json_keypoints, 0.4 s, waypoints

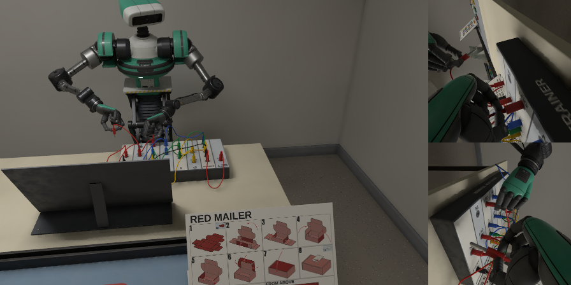R 601 -137 152, 74 13 -66, -16 99 2, 2, tips 18 34 107, 19 57 108, 7 45 63, -10 43 56, -22 42 51. L 605 31 98, 88 0 -48, 0 100 0, 0, tips 17 -38 106, 19 -52 108, 7 -44 63, -10 -41 57, -21 -41 52. Base. Camera 2169 111 924, -87 12 -48, 13 99 0
{"right": {"points": [511.6, -153.3, 230.8, 602.5, -148.1, 151.9, 598.9, -126.2, 152.3], "thumb": [17.8, 33.5, 106.7], "index": [18.9, 56.6, 108.3], "middle": [6.6, 44.7, 62.7], "ring": [-10.1, 43.4, 55.6], "little": [-21.9, 41.6, 50.7]}, "left": {"points": [500.0, 30.7, 155.7, 605.3, 40.7, 98.2, 605.4, 20.7, 98.3], "thumb": [17.2, -38.1, 105.7], "index": [19.0, -52.5, 107.9], "middle": [6.7, -44.5, 63.1], "ring": [-9.8, -41.2, 56.9], "little": [-21.5, -40.6, 51.8]}, "base": [0.0, 0.0, 0.000]}

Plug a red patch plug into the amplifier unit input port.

{"right": {"points": [512.2, -153.0, 230.5, 602.9, -146.8, 151.5, 599.6, -127.1, 151.8], "thumb": [17.8, 37.7, 104.6], "index": [19.5, 50.1, 105.3], "middle": [6.6, 44.5, 63.4], "ring": [-10.2, 43.1, 55.7], "little": [-21.1, 40.7, 51.4]}, "left": {"points": [500.0, 31.4, 140.6, 605.0, 41.7, 82.5, 605.1, 21.3, 82.6], "thumb": [19.6, -50.8, 98.6], "index": [22.3, -38.6, 98.9], "middle": [6.7, -44.7, 63.1], "ring": [-10.7, -42.8, 55.5], "little": [-21.6, -42.0, 50.5]}, "base": [-0.1, -0.1, 0.000]}
